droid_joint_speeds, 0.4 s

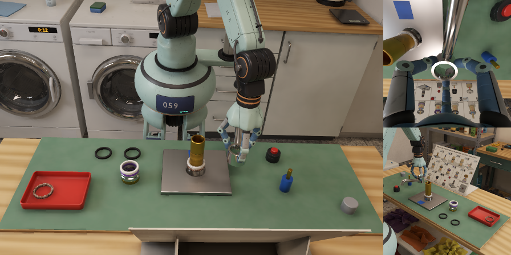R joints -21 26 101 -6 44 -35, 464 176 136, 4 -1 -100, 50 87 1, 45, tips 0 -30 146, 19 14 144, -34 16 147. Torso joints 280. Base. Camera 1175 -7 764, -79 5 -62, 3 100 5

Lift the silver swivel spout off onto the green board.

[-0.16, 0.37, -0.13, -0.14, -0.29, 0.28, 0.79, 0.000, 0.000, 0.000, 0.002, -0.001, 0.002, 0.000, 0.000, 0.000, 0.000, 0.000, 0.000, 0.000]
